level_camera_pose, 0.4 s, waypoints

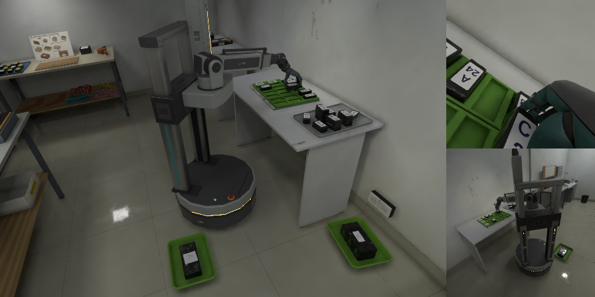R 435 762 1846, 0 100 0, 99 0 16, 87, tips 15 -3 122, 21 99 121, 4 98 123, -13 98 120, -28 94 102. Base. Camera 1587, -4 57 82, 100 8 0
R609690711500600500599500516087t500500500i500500500m500500500r500500500l500500500 B500500500

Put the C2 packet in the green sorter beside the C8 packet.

R587690734500600500598500522072t501512501i499495501m500498500r500499500
